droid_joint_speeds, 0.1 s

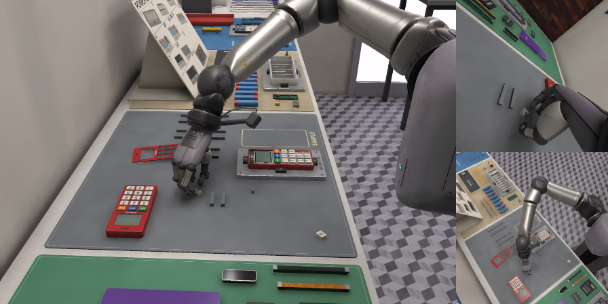R joints 110 43 53 106 122 32 143, 463 -32 9, 0 0 -100, 23 97 0, 6, tips 14 26 90, 15 53 92, 6 36 62, -8 34 55. Torso joints 726. Base. Camera 199 576 473, 27 -82 -50, -95 -31 -1

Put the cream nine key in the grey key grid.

[-0.02, -0.01, -0.01, -0.01, -0.01, -0.03, 0.00, 0.92, 0.000, 0.000, 0.000, 0.000, 0.000, 0.000, 0.000, 0.000, 0.000, 0.000, 0.000, 0.000, 0.000, 0.000, 0.000, 0.00]
